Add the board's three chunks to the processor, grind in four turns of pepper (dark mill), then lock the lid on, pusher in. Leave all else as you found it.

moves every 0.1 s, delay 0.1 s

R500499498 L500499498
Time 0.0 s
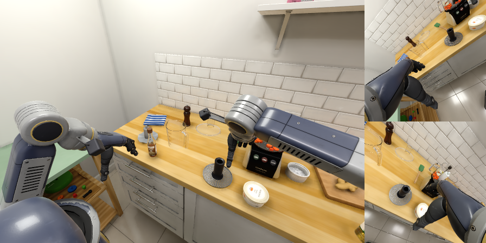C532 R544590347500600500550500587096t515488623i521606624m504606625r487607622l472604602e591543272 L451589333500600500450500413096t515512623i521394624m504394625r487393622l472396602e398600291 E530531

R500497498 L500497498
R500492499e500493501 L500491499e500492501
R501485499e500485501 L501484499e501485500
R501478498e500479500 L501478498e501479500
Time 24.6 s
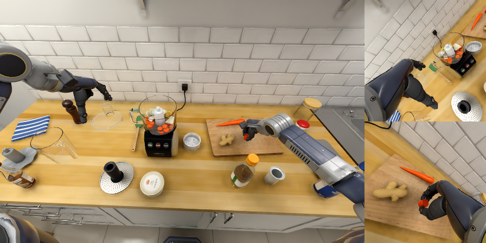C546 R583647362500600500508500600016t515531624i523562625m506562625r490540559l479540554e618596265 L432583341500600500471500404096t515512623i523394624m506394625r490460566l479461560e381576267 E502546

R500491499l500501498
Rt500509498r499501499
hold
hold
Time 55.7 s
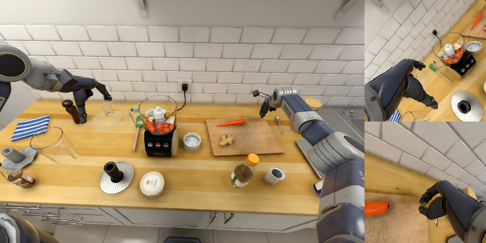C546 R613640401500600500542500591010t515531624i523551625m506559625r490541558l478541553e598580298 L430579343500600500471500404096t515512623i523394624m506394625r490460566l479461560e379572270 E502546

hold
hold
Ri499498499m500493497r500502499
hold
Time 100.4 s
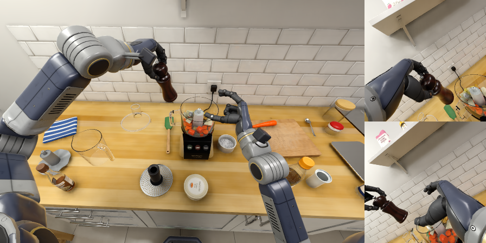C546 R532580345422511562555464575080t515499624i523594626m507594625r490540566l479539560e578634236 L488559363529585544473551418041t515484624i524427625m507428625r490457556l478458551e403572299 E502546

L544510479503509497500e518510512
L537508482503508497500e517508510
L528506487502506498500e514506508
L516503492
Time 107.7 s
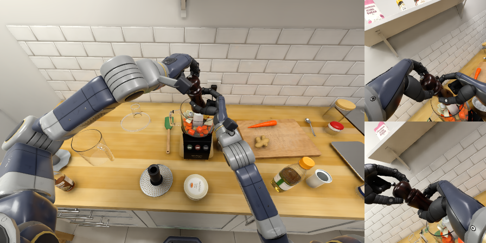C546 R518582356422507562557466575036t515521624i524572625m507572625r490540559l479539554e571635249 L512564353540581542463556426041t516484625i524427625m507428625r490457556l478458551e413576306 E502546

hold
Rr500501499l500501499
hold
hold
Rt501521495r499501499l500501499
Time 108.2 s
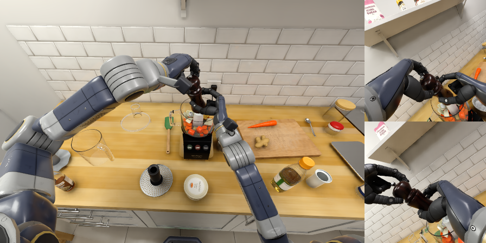C546 R518582356422507562557466575036t515521624i524572625m507572625r490541557l478541552e571635249 L512564353540581542463556426041t516484625i524427625m507428625r490457556l478458551e413576306 E502546

Lt501476495m499509497
hold
hold
hold
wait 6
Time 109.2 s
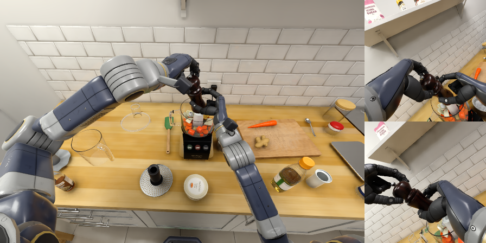C546 R518582356422507562557466575036t515521624i524572625m507572625r490542556l478542551e571635249 L512564353540581542463556426041t516484625i524427625m506428625r490457556l478458551e413576306 E502546

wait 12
Lt500476495
hold
hold
hold
hold
hold
hold
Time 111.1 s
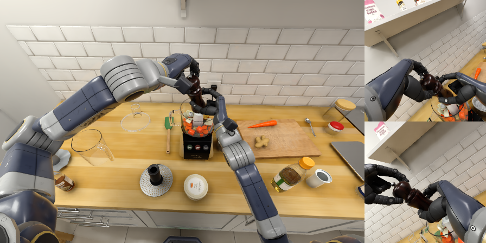C546 R518582356422507562557466575036t515521624i524572625m507572625r490542556l478542551e571635249 L512564353540581542464556426041t515484625i524427625m506428625r490457556l478458551e413576306 E502546

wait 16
Lt500486498i499507499m500506498
Lt500498500i500501500m500501500
Lt500501500i500499500m500499500
Lt500502500i500497500m500497500
Lt500502500i500496500m500496500
Lt500505500i500493500m500492500r500501501l500501501
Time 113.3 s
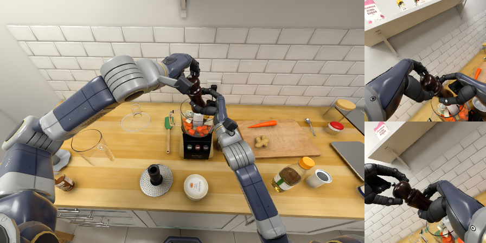C546 R518582356422507562557466575036t515521624i524572625m507572625r490542556l478542551e571635248 L512564353540581542464556426047t515487625i524425625m506426625r490457556l478458551e413576306 E502546

Lt500508499i500491500m500489500r500501502l500500503
Lr500501505l500501504
Lt500501500i500496500r500503505l501503504
Lr500501506l501502505
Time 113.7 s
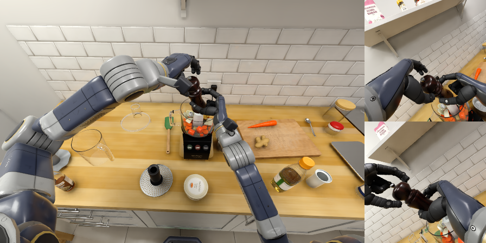C546 R518582356422507562556466575036t513521624i524571625m507572625r490542556l478542551e571635248 L512564353540581542464557426064t515495624i524415625m506415625r490458559l478459554e413576306 E502546

L500500498498497500500
L501500498494491500500t500499500r500499503
Rt504521495r500501499 L502499499489483499500r500500502l500500502
R501499499 L502498500483474498500
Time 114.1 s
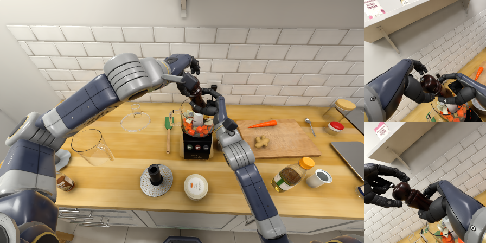C546 R518582356422507562556466575036t513521624i524571625m507572625r490542556l478542551e571635248 L512564353536584541471552419063t515493624i524415625m506414625r490459564l479461559e415574307 E502546

L502498500478468497500e542465521
L502498499476467495500r500500501
L501499499476467493500e536466510
L500500499476468491500e524459503
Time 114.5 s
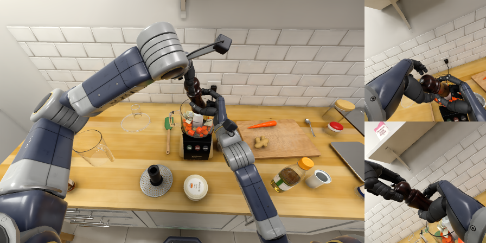C546 R509582354422507562557466575036t514521624i524571625m507572625r490543556l478542551e562634246 L503564351527593525515522404063t515493624i524415625m506414625r490459566l478461560e423562313 E502546

L498499500476468489500e515457498
L497499500477468487500e510462495
L497499499478469485500e505469494
L497499499479469483500e503483496
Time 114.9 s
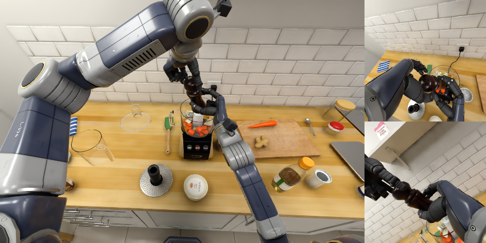C546 R509581354422507562557466575036t514521624i524571625m507572625r490543556l478542551e562634246 L503564350536593506560482422063t515493624i524415625m506414625r490459566l478461560e430544313 E502546

L497500499481469481500e497493497
L497501498483469480500e492500498
L497501498486471481500e489501498
L498501498489477484500
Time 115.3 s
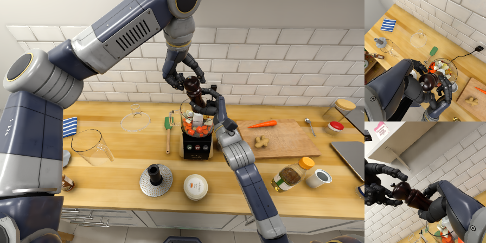C546 R509581354422507562557466575036t514521624i524571625m507572625r490543556l478542551e562634247 L503563350559580504576446465063t515493624i524415625m506414625r490459566l478461560e429539312 E502546

L498500497493485489500t500493500i500507500m500506500
L500500498497493495500t500488500i500512500m500512500
Lt500488500i500512500m500512500
Rt504522494 Lt500489500i500505500m500510500
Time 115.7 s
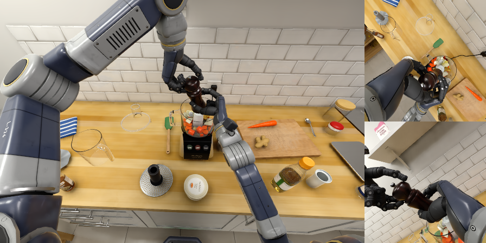C546 R518582356422507562556466575036t514521624i524571625m507572625r490543556l478542551e571635248 L512565352568573510573433485046t515484624i524423626m506422625r490459566l478461560e435543313 E502546

Lt500501500i500501500m501500500
L500499498t501494499i499504499m500503499r500500499l501500499
Lt501485497i499508498m500507498r500500497l501500497
Lt501478495i499511498m500510497
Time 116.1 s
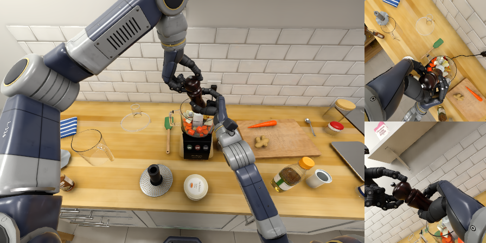C546 R509581354422507562557466575036t515521624i524571625m507572625r490543556l478542551e562634247 L503563350568573510573434485044t515484625i524426625m506424625r490459566l479461559e426542312 E502546

Lr500500497l501500497
Lt501478495i499513498m500512497r500500497l501500497
Lt501479496
Lr499500497l500500498
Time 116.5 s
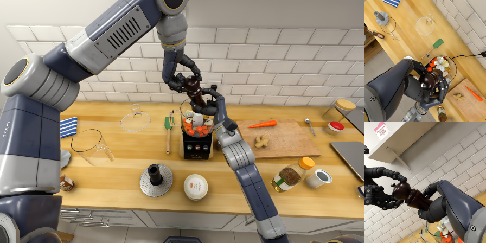C546 R509581354422507562557466575036t515521624i524571625m507572625r490543556l478542551e562634247 L503563350568573510573434485041t515482624i524426625m506425625r491460561l480461555e426541312 E502546

hold
Lt501478495r500499497l500500498
hold
hold
Lr499499498l500499499
